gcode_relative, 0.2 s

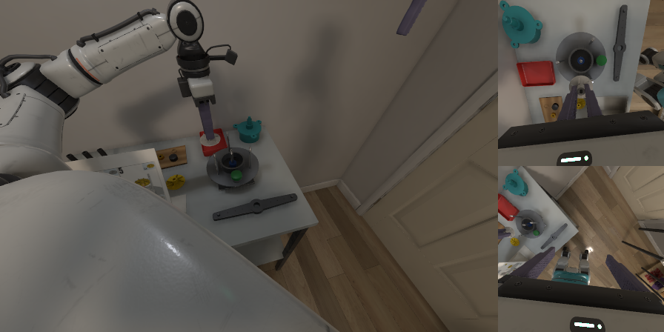R 439 -31 1335, 0 0 -100, 0 -100 0, 128. L 404 383 1056, -1 0 -100, -54 -84 0, 19. Base. Head 35 48. Camera 135 45 1364, 55 38 -74, 57 -82 0

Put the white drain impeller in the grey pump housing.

T2 G91 G1 X25.9 Y-22.9 Z-21.8 A0.0 B0.0 C0.0 S10.2
